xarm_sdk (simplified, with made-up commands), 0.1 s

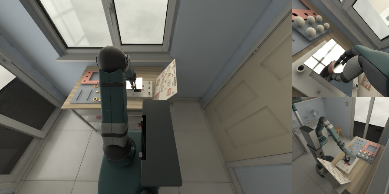R 60 -569 867, 0 0 -100, -2 -100 0, 39, tips 14 19 124, 21 74 125, 4 72 125. Base. Head -90 52. Camera -61 97 1528, 0 -62 -79, -100 0 0
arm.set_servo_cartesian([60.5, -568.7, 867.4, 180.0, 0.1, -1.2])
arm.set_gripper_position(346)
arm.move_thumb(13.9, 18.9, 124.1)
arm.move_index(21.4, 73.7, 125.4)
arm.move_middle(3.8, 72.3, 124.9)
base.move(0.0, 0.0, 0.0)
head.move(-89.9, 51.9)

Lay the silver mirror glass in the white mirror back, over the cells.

arm.set_servo_cartesian([60.8, -568.6, 868.4, 179.9, 0.0, -1.1])
arm.set_gripper_position(216)
arm.move_thumb(18.7, 51.9, 114.1)
arm.move_index(20.3, 50.9, 119.2)
arm.move_middle(4.0, 62.2, 121.7)
base.move(-30.2, 0.0, 0.0)
head.move(-89.8, 51.9)
